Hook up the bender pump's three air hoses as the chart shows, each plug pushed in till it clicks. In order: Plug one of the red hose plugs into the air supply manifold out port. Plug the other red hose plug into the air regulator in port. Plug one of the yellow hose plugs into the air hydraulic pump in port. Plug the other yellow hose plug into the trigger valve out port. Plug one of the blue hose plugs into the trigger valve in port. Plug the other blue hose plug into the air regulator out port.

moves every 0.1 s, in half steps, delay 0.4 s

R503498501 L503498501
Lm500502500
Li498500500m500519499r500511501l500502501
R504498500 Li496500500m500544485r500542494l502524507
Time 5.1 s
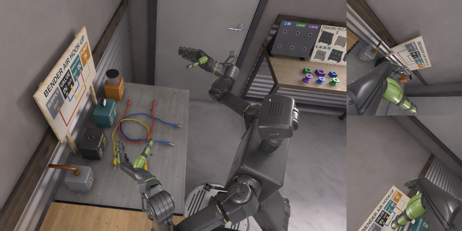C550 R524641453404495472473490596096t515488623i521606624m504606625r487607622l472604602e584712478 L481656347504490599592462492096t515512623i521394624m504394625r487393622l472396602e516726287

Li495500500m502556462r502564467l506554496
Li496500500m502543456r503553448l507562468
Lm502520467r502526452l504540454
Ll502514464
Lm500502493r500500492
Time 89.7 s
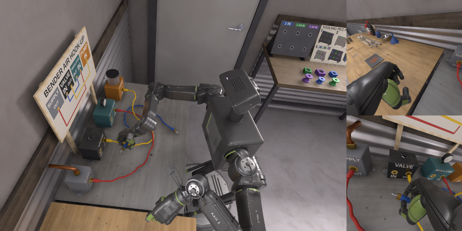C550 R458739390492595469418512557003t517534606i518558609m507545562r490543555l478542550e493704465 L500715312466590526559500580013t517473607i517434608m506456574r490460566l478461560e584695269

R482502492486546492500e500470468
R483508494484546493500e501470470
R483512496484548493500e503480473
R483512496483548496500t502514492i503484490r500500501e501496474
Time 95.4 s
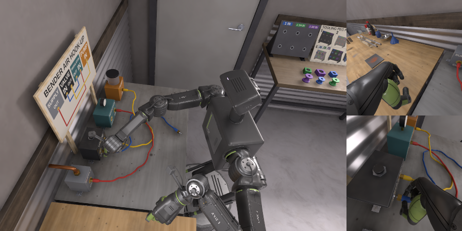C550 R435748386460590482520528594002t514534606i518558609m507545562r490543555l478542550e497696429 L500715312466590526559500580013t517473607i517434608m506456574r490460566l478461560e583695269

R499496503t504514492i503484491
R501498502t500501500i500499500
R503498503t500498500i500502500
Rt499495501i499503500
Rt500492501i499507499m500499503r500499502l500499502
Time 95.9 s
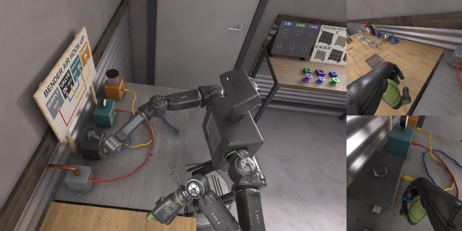C550 R434749387460590482519528594002t515534606i518558609m507545562r490543555l478542550e497696429 L500715312466590526559500580013t517473607i517434608m506456574r490460566l478461560e583695269

Rt502492501i499507498m500499506r500498506
Rt503498499i500505498r500499504l501498506
Rt503502499i500500499m500500506r500499507l501497505
Rm500500506r500499505l501498505
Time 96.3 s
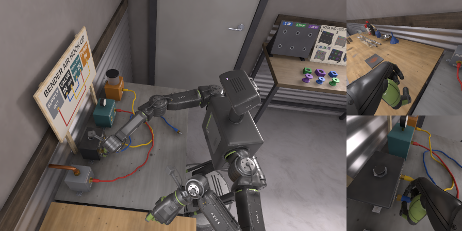C550 R434749387460590482520528594007t514531607i518562609m507545562r490543555l478542550e497696429 L500716312466590526559499580013t517473607i517434608m506456574r490460566l478461560e584695269

Rm500500505l500499504
Rm500500504r500500502l500500502
Rr500500502l500500502
R503498503
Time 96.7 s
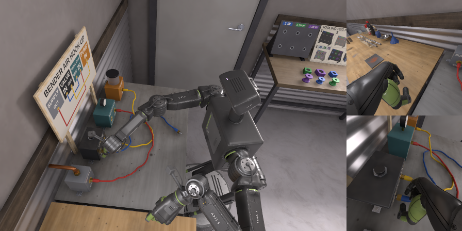C550 R435749387460590482519528594014t517527607i517567607m507544568r490542561l479540555e497696429 L500716312466590526559500580013t517473607i517434608m506456574r490460566l478461560e584695269

Rm499500501
R503498503
hold
hold
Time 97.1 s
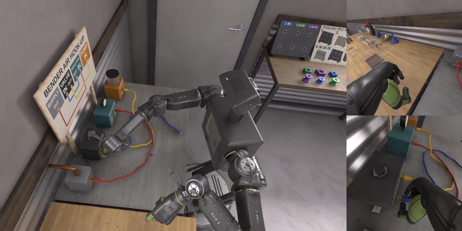C550 R435748387460590482519528594011t517529606i517566608m507544574r490541565l478539559e497696429 L500716312466590526559500580013t517473607i517434608m506456574r490460566l478461560e584695269

R515500501499498503500
R530502499500498504500
R532502499500500504500
R525502499499500503500
R515502501
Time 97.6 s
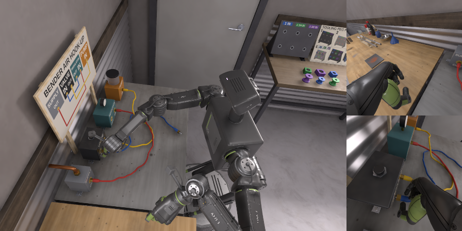C550 R436749386460590481519528594011t517529606i517566608m506544574r490541566l478539560e496696431 L500716312466590526559499580013t517473607i517434608m506456574r490460566l478461560e584695269

Rr500499500
hold
hold
Rt500505500i501495500
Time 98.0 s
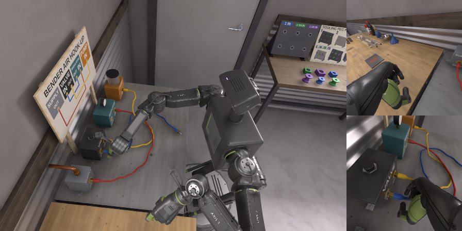C550 R441749386458589481518529594011t517529606i517566608m506544574r490541566l478539560e495696435 L500715312466590526559500580013t517473607i517434608m506456574r490460566l478461560e584695269

hold
Rr500501500
Ri500495500
Ri500495500
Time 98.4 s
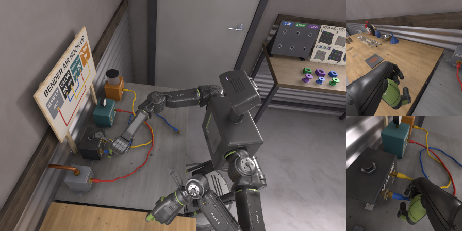C550 R441750386458589481518529594011t517529606i517566608m506544574r490540566l478539560e495696435 L500716312466590526559500580013t517473607i517434608m506456574r490460566l478461560e584695269

Rt500497500i500495500
Rt500496500i501495500
Ri501495500
Ri501494499
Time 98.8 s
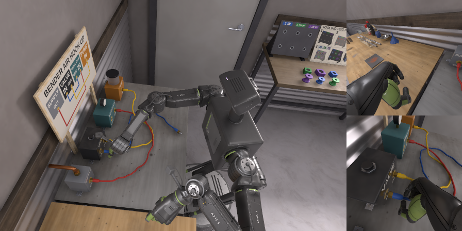C550 R441750386458589481518529594003t517534606i518560608m506544574r490540566l478539560e495696435 L500716312466590526559500580013t517473607i517434608m506456574r490460566l478461560e584695269

Ri500494499
Ri500494498
Ri500497499
Rt501507497i502493495m500500499r500500499l501500499
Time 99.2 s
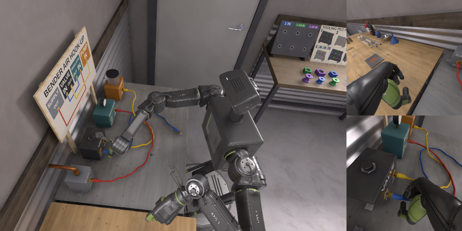C550 R441750386458589481518529594005t517530606i519556609m506544574r490540566l478539560e495696435 L500715312466590526559500580013t517473607i517434608m506456574r490460566l478461560e584695269

Rt500505500i500499499m501500500r500500501l501500500
Rr500500501
Rt500504499i500495497r500500501
Rt502514492i504484489m500500497r500500497l500500498
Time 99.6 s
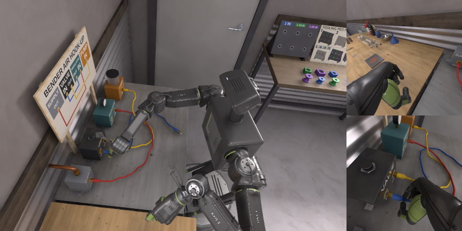C550 R441750386458589481518529594002t518531606i519553608m506544574r490540566l478539560e495696435 L500715312466590526559500580013t517473607i517434608m506456574r490460566l478461560e584695269

Rt503523485i506476481
Rt503525483i506475479m499500497l501500497
R499498503m500500497r500500497l501501497
Rm500500497
Rt503525483m500500497r500500497l500500498
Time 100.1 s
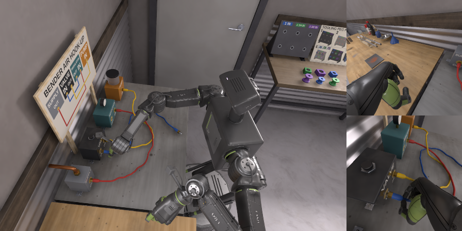C550 R441750386458589481518529594000t518535606i519553608m507544573r490540565l479539559e495696435 L500716312466590526559500580013t517473607i517434608m506456574r490460566l478461560e584695269

Rm500500497r500500497l500500498
Rm500500497l500500498
Rm500500497r500501497l500501498
Rm500500497l500501498
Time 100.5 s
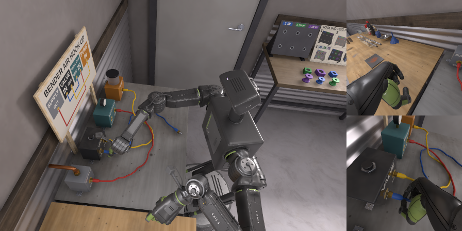C550 R441750386458589481518529594000t518536605i519553608m507544569r490540562l479540556e495696435 L500715312466590526559500580013t517473607i517434608m506456574r490460566l478461560e584695269

Rr500501497
R495496504500500500500m500501498l500501498
R487496505499498498500r500501498
R481496505499498498500i506474478l500501499
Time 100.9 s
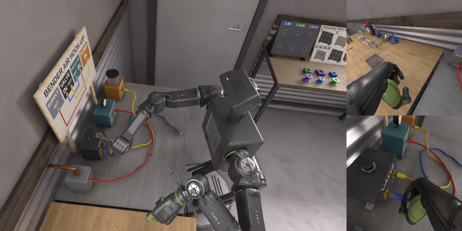C550 R441750386458589481518529594000t518536605i519553608m507544565r490541559l479540553e495696435 L500716312466590526559500580013t517473607i517434608m506456574r490460566l478461560e584695269

R477496507499500498500r500501499
R476496509
R473498508
R469498510
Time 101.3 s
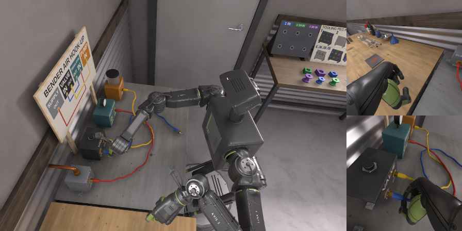C550 R440749386459589480517529594000t518536605i519553608m507545563r490542557l478541551e495696434 L500715312466590526559500580013t517473607i517434608m506456574r490460566l478461560e583695269

R468498510
hold
R468500510
R471498509
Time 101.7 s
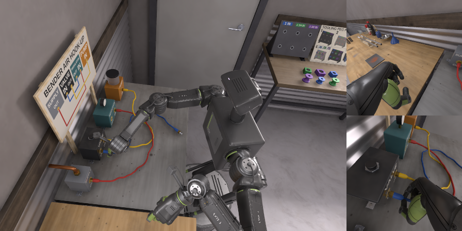C550 R440749385461590480517529594000t518536605i519554608m507545563r490543556l478542551e496696433 L501715312466590526559500580013t517473607i517434608m506456574r490460566l478461560e583695269

hold
hold
hold
R478496511t503521487i506476482m500500501l500500501
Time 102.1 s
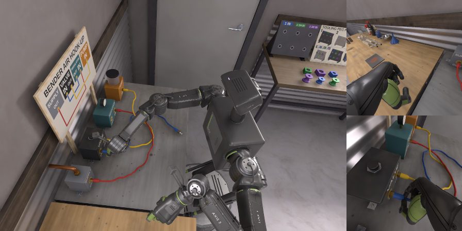C550 R439749386461590480517529594000t518537605i519555608m507545563r490543556l478542551e496697432 L501715312466590526559500580013t517473607i517434608m506456574r490460566l478461560e583695269

R485496510t501508495i502490493m500499505r500500503l501498502
R490496508500500500500t500493501i499509499m500500506r500497505l500499504
R492496507t499486502i498516500m500498508r500498505l500498505
R494496507t500485502i496518500m500500507r500499504l500499504
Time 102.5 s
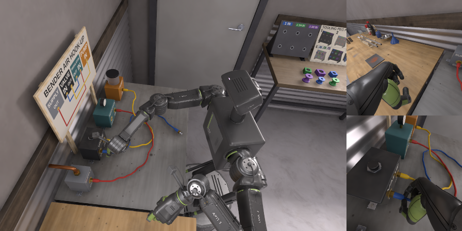C550 R439749386460589480517529594000t518537605i519555608m507545563r490543556l478542551e496697432 L501715312466590526559500580013t517473607i517434608m506456574r490460566l478461560e583695269

R505496502t500487501i497512500r500500503l500500502
R513476506500498500500t500496500i499503500l501500502
R518454508500492500500t500501500r500500502l501500502
R528442506502476499500t500502500r500500502
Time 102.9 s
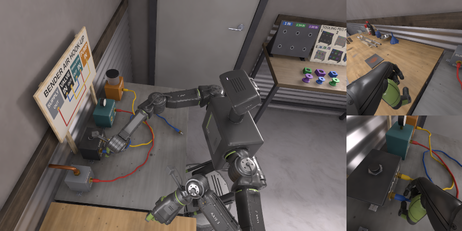C550 R437749387460589480517529594015t517526607i518568608m507543572r490541562l478540556e495696434 L499716312466590526559499580013t517473607i517434608m506456574r490460566l478461560e583695269

R537442503504460500500r500500502l500500502e495454547
R545452504504450500500e496448557
R549464509506446500500
R547474516507446502500
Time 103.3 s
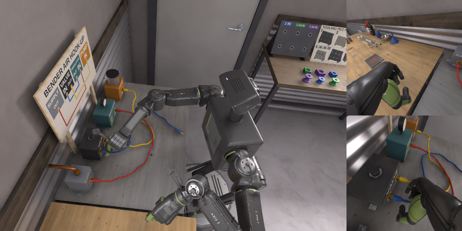C550 R441741387462590477508528596020t517522607i517571608m507544574r490541564l479539558e494691439 L500715312466590526559500580013t517473607i517434608m506456574r490460566l478461560e584695269

R545482521505446502500
R542488525505446502500
R541490527505446502500
R538492526503446503500
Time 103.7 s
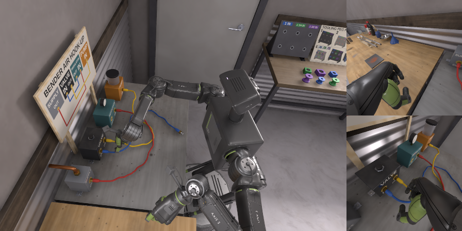C550 R451733388472590468470523592020t517523606i517571608m507544574r490541566l478540560e494682453 L500716312466590526559500580013t517473607i517434608m506456574r490460566l478461560e584695269

R538494526504446505500
R536494527504448505500
R535496525504448505500e516516569
R535496525502446506500
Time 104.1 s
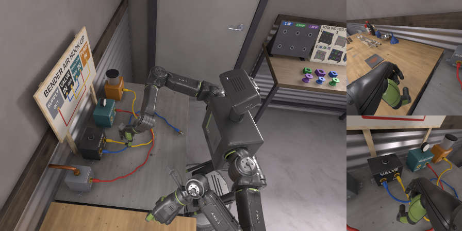C550 R460731393483591462438520576020t517523606i517571608m507544574r490541566l478540560e495680465 L500716312466590526559499580013t517473607i517434608m506456574r490460566l478461560e584695269

R534498528501446504500
R534498528501446504500
R534498528500446506500
R534498528500446506500
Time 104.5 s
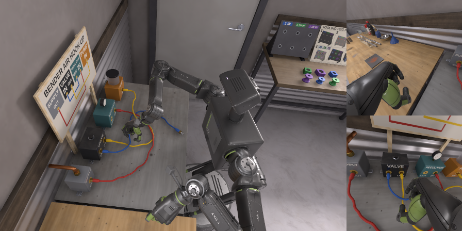C550 R468731398495592460412515545020t517523606i517571608m507544574r490541566l478540560e498681481 L500716312466590526559499580013t517473607i517434608m506456574r490460566l478461560e584695269

R536498527500446504500
R536498527500446504500
R537498529498446505500
R541498529498444505500
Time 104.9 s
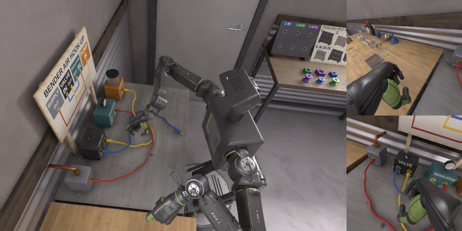C550 R476730404508592462401511506020t517523606i517571608m507544574r490541566l478540560e504685496 L500715312466590526559499580013t517473607i517434608m506456574r490460566l478461560e584695269

R542498531498444505500
R545496532496446506500
R547498533496448506500
R550498534497450503500
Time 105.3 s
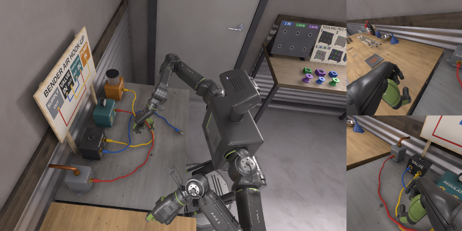C550 R484730410519592466407507465020t517523606i517571608m507544574r490541566l478540560e513689509 L500716312466590526559499580013t517473607i517434608m506456574r490460566l478461560e584695269

R550498534498456501500
R549498533498470501500
R544498530498484501500
R527498520
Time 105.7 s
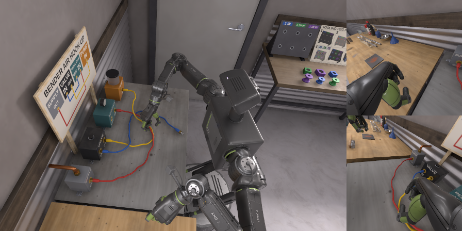C550 R495730418529592474431501428020t517523606i517571608m507544574r490541566l478540560e525694520 L500715312466590526559500580013t517473607i517434608m506456574r490460566l478461560e584695269

hold
hold
hold
hold
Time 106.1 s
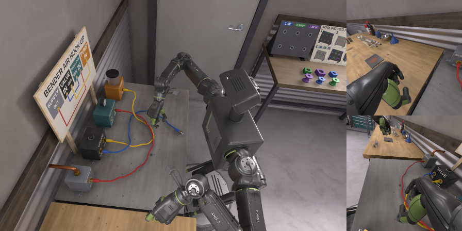C550 R504730424532592477442500419020t517523606i517571608m507544574r490541566l478540560e531695525 L500715312466590526559500580013t517473607i517434608m506456574r490460566l478461560e584695269

hold
R500500500
hold
hold
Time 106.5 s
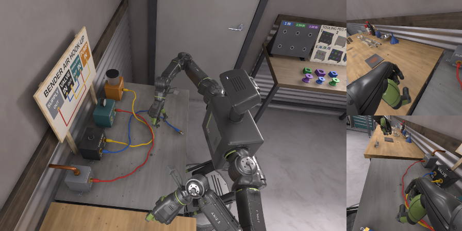C550 R504730424532592477442500418020t517523606i517571608m507544574r490541566l478540560e532695525 L500715312466590526559500580013t517473607i517434608m506456574r490460566l478461560e584695269

hold
B496498497
B484493490
B470488482
B462485477
B462484477
B471488483
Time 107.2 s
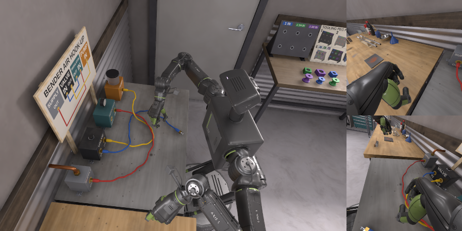C550 R505730426533592477441501419020t517523606i517571608m507544574r490541566l478540560e536695527 L500716314467591527560499580013t517473607i517434608m506456574r490460566l478461560e585695271

B486495492
hold
hold
hold
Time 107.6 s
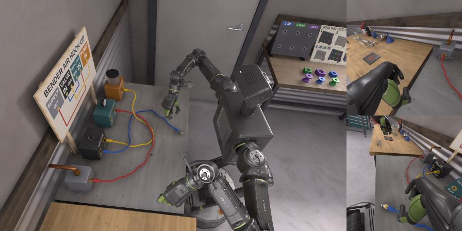C550 R525729442529592474436499423020t517523606i517571608m507544574r490541566l478540560e559695539 L512714331467590528565501576013t517473607i517434608m506456574r490460566l478461560e591695280

hold
hold
hold
hold
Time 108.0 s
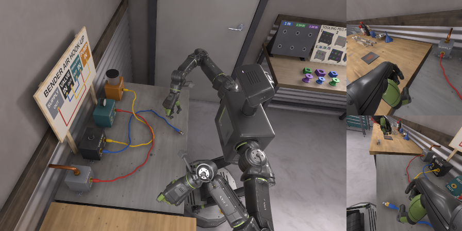C550 R522730440531592475436501423020t517523606i517571608m507544574r490541566l478540560e559695539 L509716329469591529566499576013t517473607i517434608m506456574r490460566l478461560e591695280

hold
hold
R502520499
R502544499
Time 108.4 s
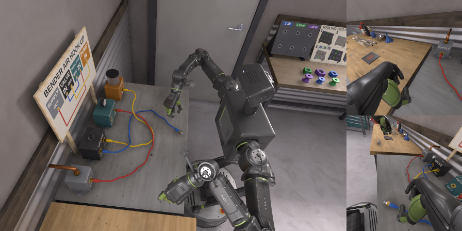C550 R524730441530592475436500423020t517523606i517571608m507544574r490541566l478540560e559695539 L511715330468590528566500575013t517473607i517434608m506456574r490460566l478461560e591695280

R502558499
R502564499501500502500
R499560498
R499550498
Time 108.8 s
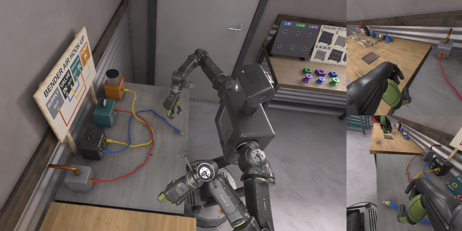C550 R523733441530592475436500423020t517523606i517571608m507544574r490541566l478540560e559696539 L510715330468590528566500575013t517473607i517434608m506456574r490460566l478461560e591695280

R502536499
R502526499
R502512499
hold
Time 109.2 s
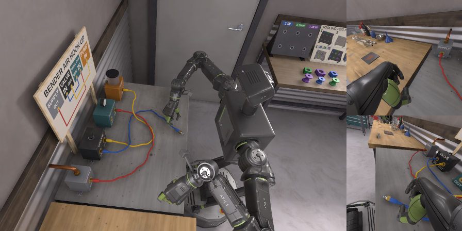C550 R523747440530592475436500423020t517523606i517571608m507544574r490541566l478540560e559700539 L510715330468590528566500575013t517473607i517434608m506456574r490460566l478461560e591695280

R501498502
hold
hold
hold
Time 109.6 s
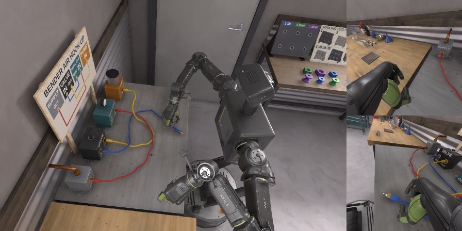C550 R523751440530592475436500423020t517523606i517571608m507544574r490541566l478540560e559702539 L510715330468590528566500575013t517473607i517434608m506456574r490460566l478461560e591695280

R502506495499498498500t500504500i500495500
R503514492499496496500
R505520492496496495500i501495500
R503522492496496495500t501503500i501495500
R502520495i501495500
R503518497t500497500i500495500
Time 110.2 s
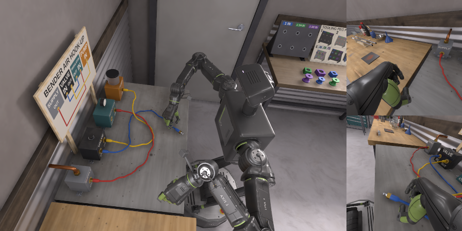C550 R524752440531592475436500423017t517524607i517569608m507544574r490541566l478540560e558702539 L510715330468590528566500575013t517473607i517434608m506456574r490460566l478461560e591695280

R502514499i500495500
R501510502i500495500
R503506501i501495500
Ri501495500
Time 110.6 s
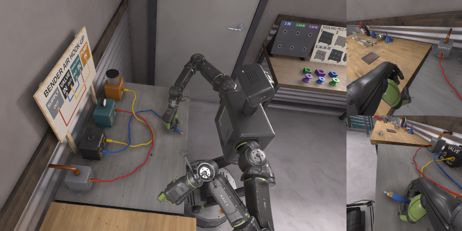C550 R524758438534590474438500421011t518527607i518562608m507544574r490541566l478540560e556705538 L510715330468590528566500575013t517473607i517434608m506456574r490460566l478461560e591695280

R504502499i501495500
Ri500495500
Rt500504499i500496498
Rt501516495i502488491m500500498r500500498l501500498
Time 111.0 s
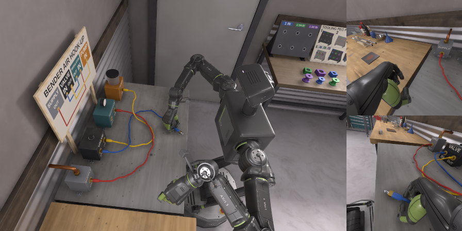C550 R524759438534590474438500421011t517524606i519556608m507544574r490541566l478540560e556705537 L510715330468590528566500575013t517473607i517434608m506456574r490460566l478461560e591695280

Rt503525489i505481484m500500497r500500497
Rt503526488i505480484m500500497l501500497
Rt503520491i504482488m500500497r500500497
Rt502516493i504483490m500500497r500500497l501500498
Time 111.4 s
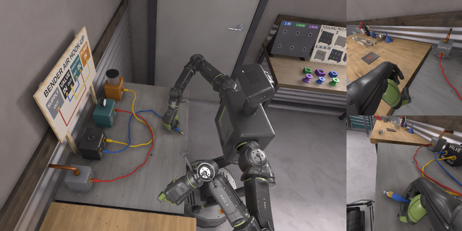C550 R525759438534590474438500421003t517528605i520550606m507544574r490541565l479540559e556705537 L510715330468590528566500575013t517473607i517434608m506456574r490460566l478461560e591695280

Rt502517491i504482487m500500497l500500498
R501492502t503522486i505478482m500500497r500500497l500500498
R500476504500502500500t504524483i506476478m500500497l500500498e503482503
R497454503500512500500t504524483m500500497r500501497l500501498e508478505
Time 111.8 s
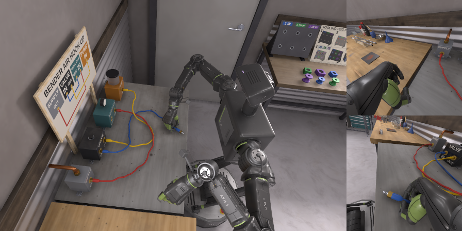C550 R525759438534590474438500421000t517533606i519551607m507544570r490540562l479540557e556705537 L510715330468590528566500575013t517473607i517434608m506456574r490460566l478461560e591695280

R494436502502528499500t503520487i505478483m500500497l500501498e514478508
R486434503504540499500t502516490i504481486m500500497r500501497l500501498
R477440502504546499500t502513492i503483488m500500497l500501498
R468450501503548497500t503517489i505481485m500501498r499501498
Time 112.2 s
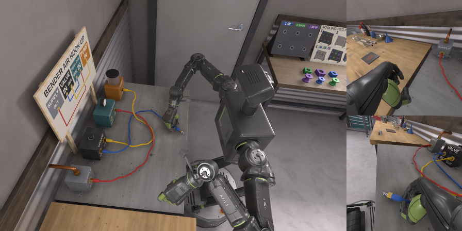C550 R524754438533590473435501424000t517534607i519552608m507544566r491540559l479540554e557702538 L510716330468590528566500575013t517473607i517434608m506456574r490460566l478461560e591695280

R462462502505548496500i504481485l500501499
R458476501505548496500t502514491i503483488r499501499l500501499
R455484500503548497500t502513492i503484489r500502500
R456490502502548495500
